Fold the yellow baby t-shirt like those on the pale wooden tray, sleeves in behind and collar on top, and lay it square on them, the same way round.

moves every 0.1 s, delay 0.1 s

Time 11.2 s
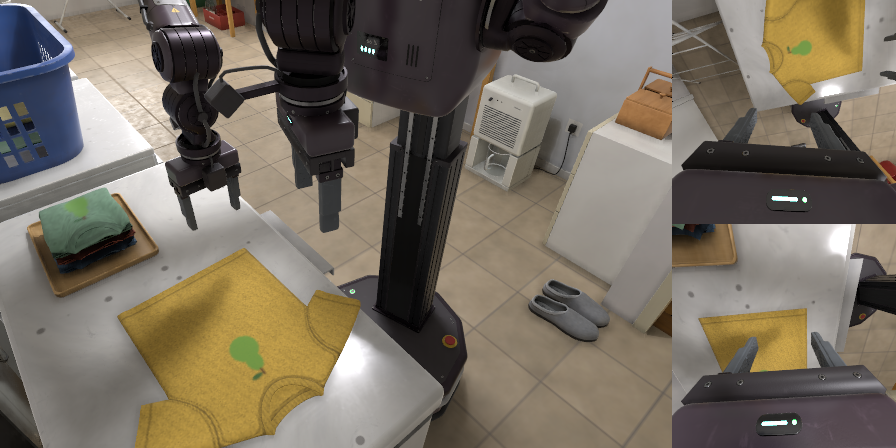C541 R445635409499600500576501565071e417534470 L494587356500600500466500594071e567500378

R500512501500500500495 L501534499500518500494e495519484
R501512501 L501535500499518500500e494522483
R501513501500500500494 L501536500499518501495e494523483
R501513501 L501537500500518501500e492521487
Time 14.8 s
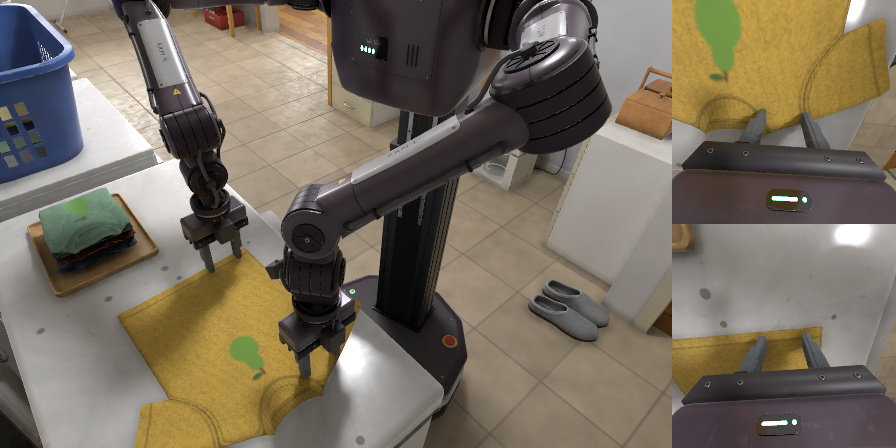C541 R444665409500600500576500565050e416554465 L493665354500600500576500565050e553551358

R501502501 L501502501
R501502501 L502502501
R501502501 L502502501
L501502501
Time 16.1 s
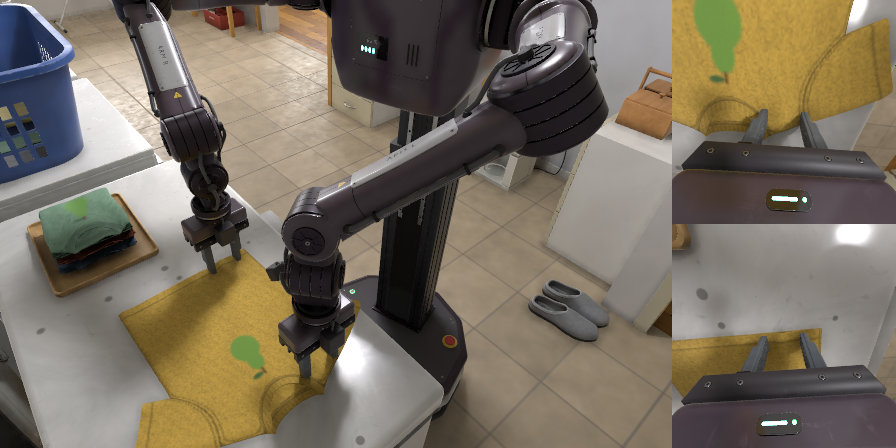C541 R444666409500600500576500565045e417555464 L493666354500600500576500565045e553552358

R501501501500500500496 L502501501500500500496
hold
hold
hold
R501501501500500500496 L502501501500500500496
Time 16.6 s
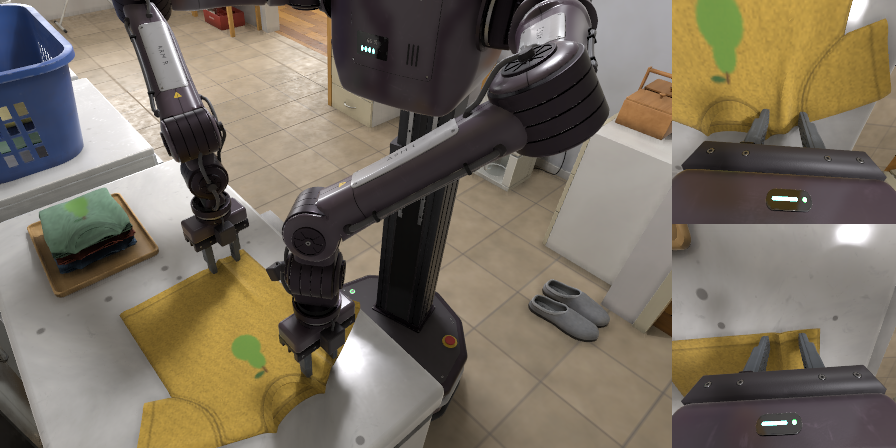C541 R444666409500600500576500565041e417555464 L493666354500600500576500565042e553552358

hold
hold
hold
R501501501500500500496 L501501500500500500495
hold
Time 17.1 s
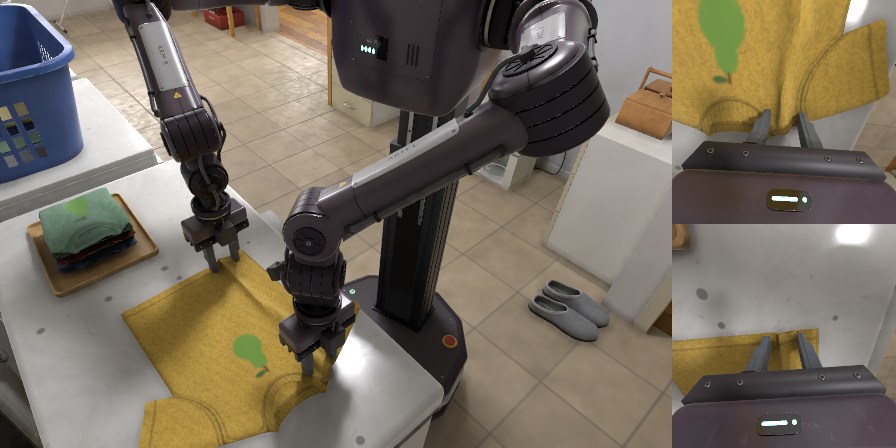C541 R444666409500600500576500565034e417555464 L493666354500600500576500565033e554552358

hold
hold
R501501501500500500496 L501501501500500500497
hold
hold
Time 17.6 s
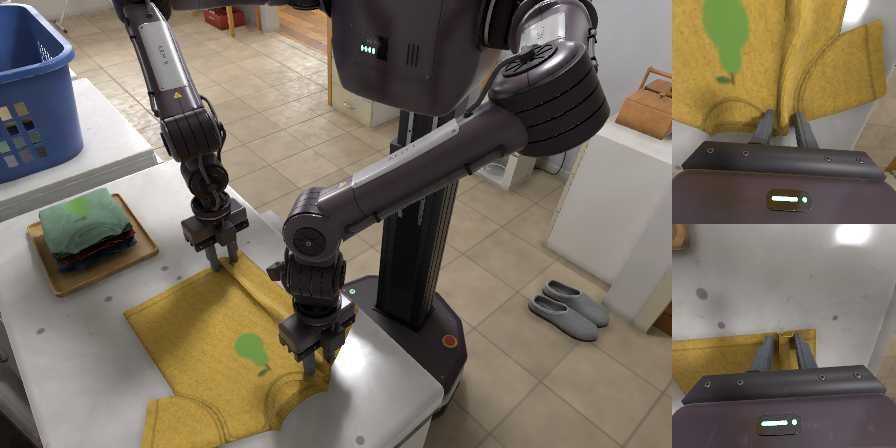C541 R444666409500600500576500565030e417555464 L493666354500600500576500565030e553552358

hold
R500501501500500500495 L502501501500500500495
hold
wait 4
R501501501500500501495 L501501500500500499495
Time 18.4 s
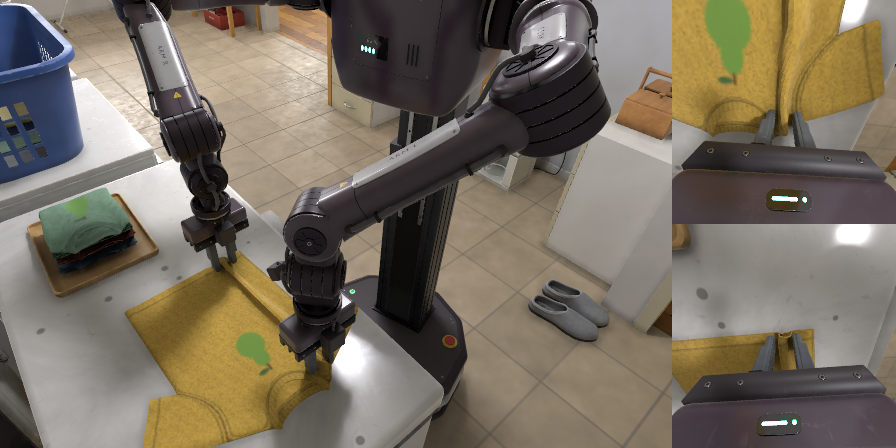C541 R444666409500600500576500565025e417555464 L493666354499600500576501565025e554552358

hold
hold
hold
hold
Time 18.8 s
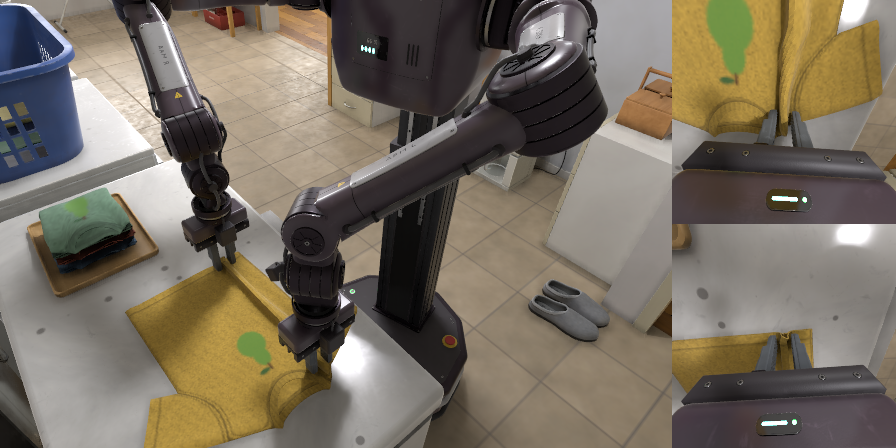C541 R444666409499600499576501565020e417555464 L493666354500600500576500565020e553552358

L502501501
R501501501500500500496 L502501501500500500496
hold
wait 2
R501501501500500500496 L501501501500500500496
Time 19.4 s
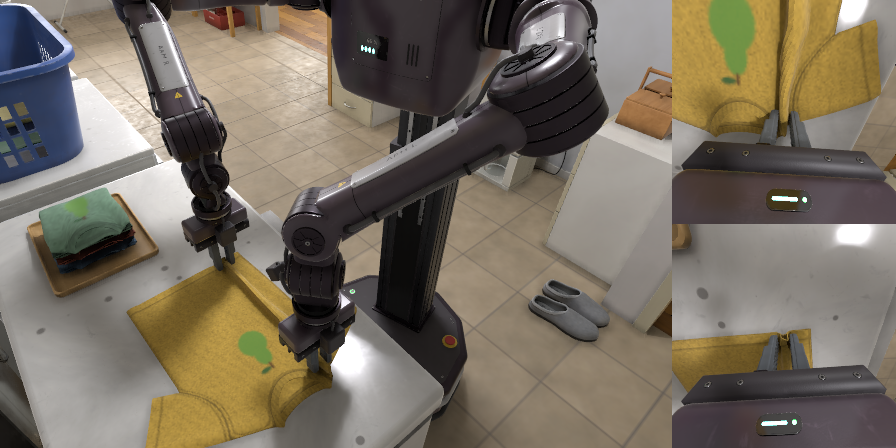C541 R444666409499600499576501565017e417555464 L493666354500600500576500565016e553552358

hold
hold
hold
R500501501501500500496 L502501501500500500497
hold
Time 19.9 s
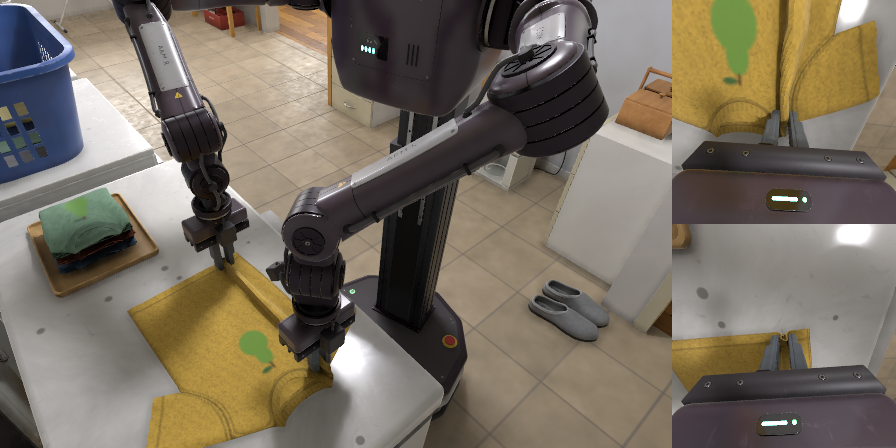C541 R444666409499600500576501565009e417555464 L493666354500600500576500565009e553552358

R501501502500500500500
hold
R501501501500500500497 L501501500500500500497
hold
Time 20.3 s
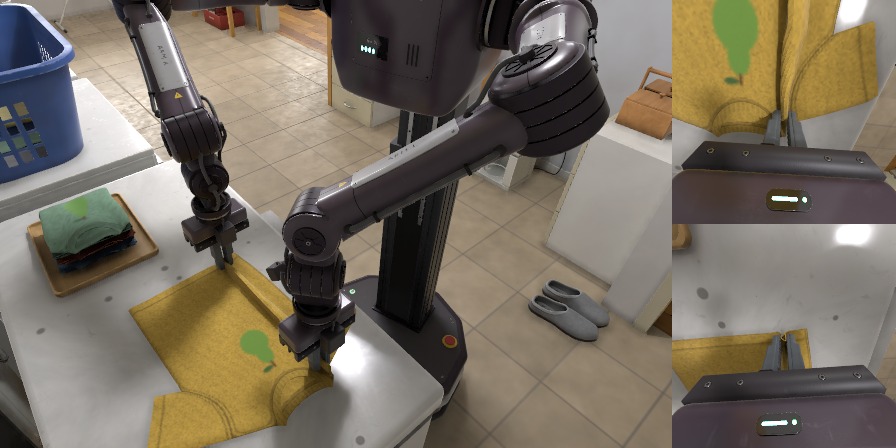C541 R444666409499600500576501565005e417555464 L493666354500600500576500565005e553552358

R501501502500500500503 L502501501500500500503
hold
R501501501500500500495 L501501500500500500495
hold
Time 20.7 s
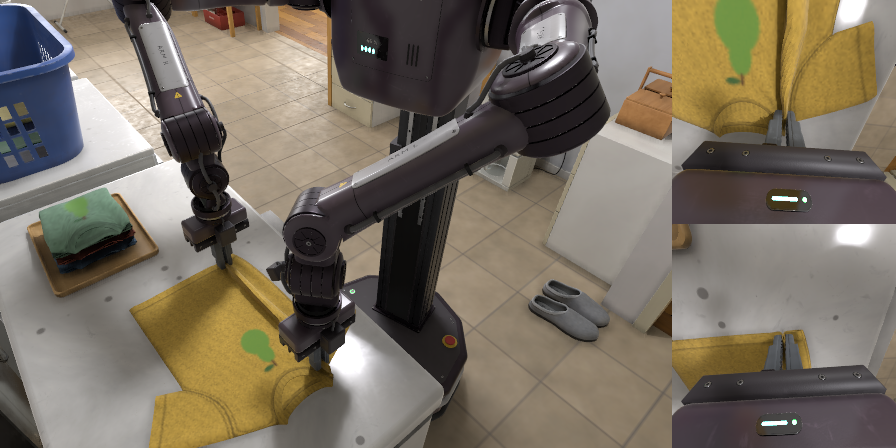C541 R444666409499600499576501565005e417555464 L493666354500600500576500565006e554552358

hold
hold
hold
L502501501
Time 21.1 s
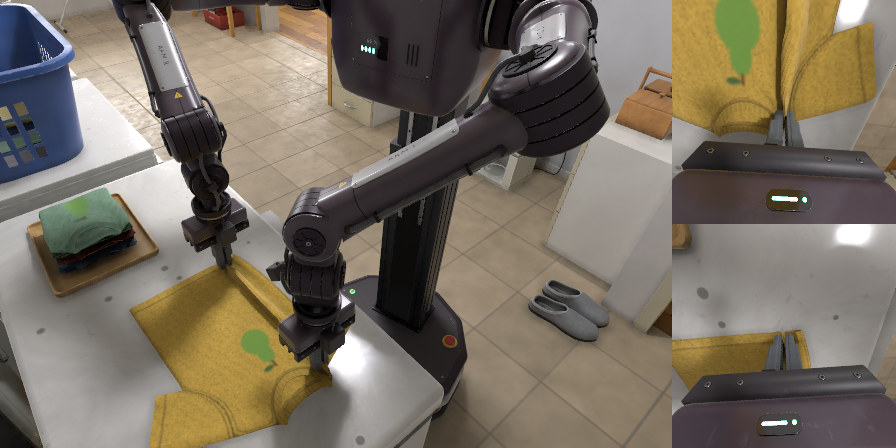C541 R444666409499600499576501565004e417555464 L493666354500600500576500565004e554552358

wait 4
R500499502 L501499500
R500497502 L501497500
R500493501 L501493500
R500489500 L501489500
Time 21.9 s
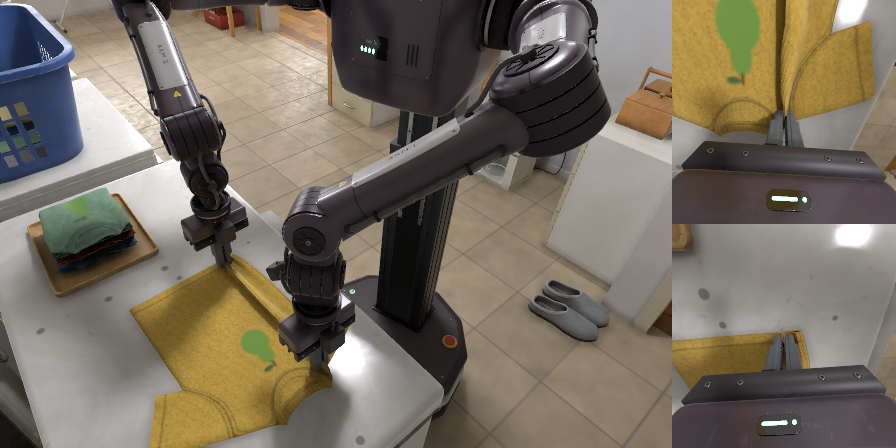C541 R444665409500600500576501565004e416554464 L493665353500600500576500565004e554552358

R500485500 L500485499
R500482499 L499482499
R499479499 L499479499
R498477499 L499477499
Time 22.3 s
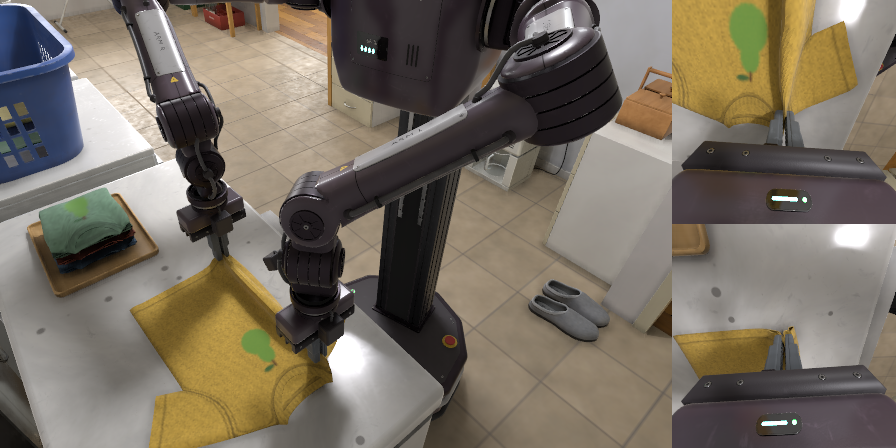C541 R443659409500600499576501565004e416551466 L492659353500600500576500565004e555548358

R499475499 L499475499e500485502
R499474499 L499474499
R498472499 L498472498
R498470498 L498470498
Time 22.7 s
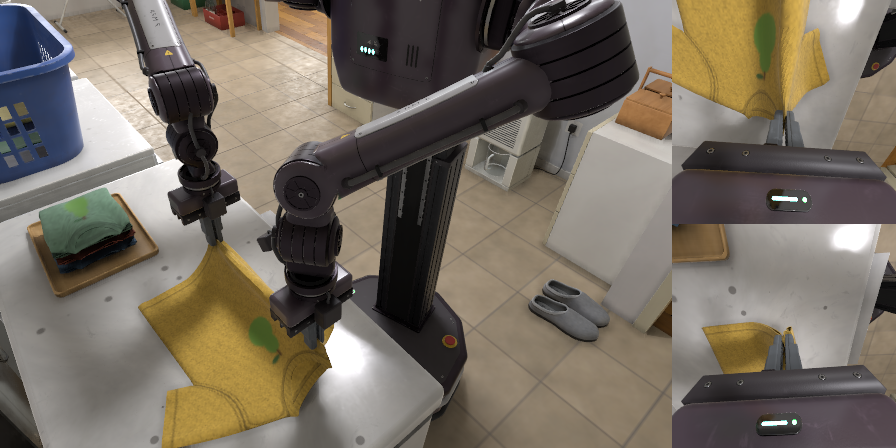C541 R442646408500600499576501565004e415545470 L491646352500600500576500565004e557540358

R498469498e502485501 L499470498
R499469498501500500500e503482500 L499469498
R499468498e503482501 L498468498
R498468499e505478501 L498468498
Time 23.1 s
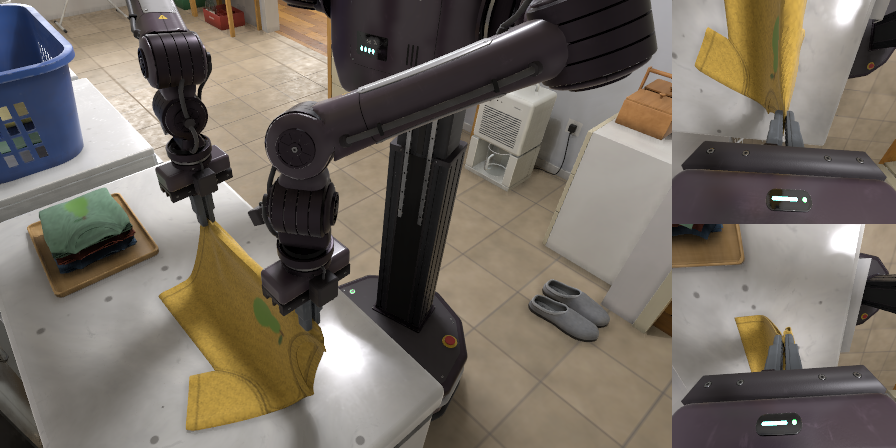C541 R441634407500600500576500565004e416540471 L490634351500600500576500565004e558535359

R498468499e507475501 L498468498
R498469498e508474501 L498468499
R498469498e507478501 L499469498
R498470498e508479501 L499470498
